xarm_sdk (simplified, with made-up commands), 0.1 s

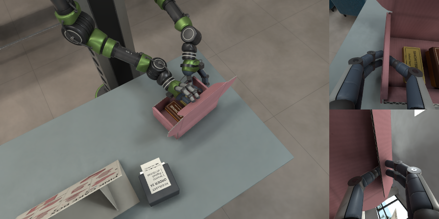R 603 -20 185, 91 1 42, -42 -1 91, 0, tips 0 -7 143, 12 10 145, -12 10 144. L 523 111 46, 70 1 -71, 2 -100 0, 3, tips 0 12 144, 12 -8 145, -12 -8 145. Base. Camera 927 -395 1004, -40 28 -87, 64 77 -4
right.set_servo_cartesian([602.6, -20.3, 184.5, 65.3, -0.4, 90.8])
right.set_gripper_position(0)
right.move_thumb(0.0, -7.2, 143.1)
right.move_index(11.5, 9.6, 144.6)
right.move_middle(-11.5, 9.5, 144.1)
left.set_servo_cartesian([523.0, 110.7, 46.0, 180.0, -44.6, 1.0])
left.set_gripper_position(22)
left.move_thumb(0.0, 12.2, 143.9)
left.move_index(11.5, -8.2, 145.4)
left.move_middle(-11.5, -8.1, 145.5)
base.move(0.0, 0.0, 0.0)

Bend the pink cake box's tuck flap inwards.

right.set_servo_cartesian([597.1, -21.0, 183.6, 68.5, 0.0, 90.8])
right.move_thumb(0.0, 0.8, 139.1)
right.move_index(11.5, -0.4, 140.6)
right.move_middle(-11.5, 1.5, 141.1)
left.set_servo_cartesian([522.1, 110.3, 42.5, 179.9, -44.2, 1.0])
left.set_gripper_position(0)
left.move_thumb(0.0, 0.2, 138.9)
left.move_index(11.5, 1.8, 141.4)
left.move_middle(-11.5, 1.9, 141.5)
base.move(0.1, -0.1, 0.0)
